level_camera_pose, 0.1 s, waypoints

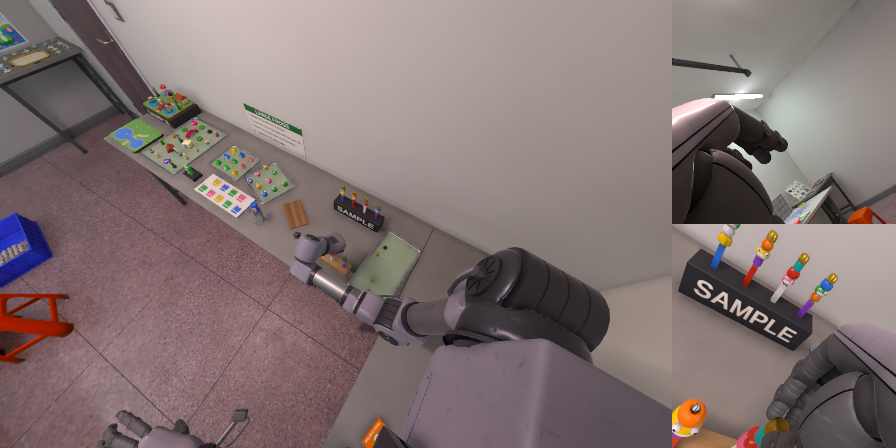R -18 820 360, -1 100 0, 73 1 69, 8, tips 15 36 124, 21 58 125, 5 58 125, -12 42 55, -28 39 51. L -378 599 -125, -77 61 19, 58 79 -19, 96, tips 15 12 123, 26 -105 124, 5 -106 125, -16 -106 122, -40 -102 103. Base. Camera 983, 0 87 50, 100 0 0
R495705340499600500573501569008t500500500i500500500m500500500r500500500l500500500 L405650219423561519558579481096t500500500i500500500m500500500r500500500l500500500 B500500500

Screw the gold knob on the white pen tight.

R495705340500600500587500550000t500501500 L406650219424562519559579481096
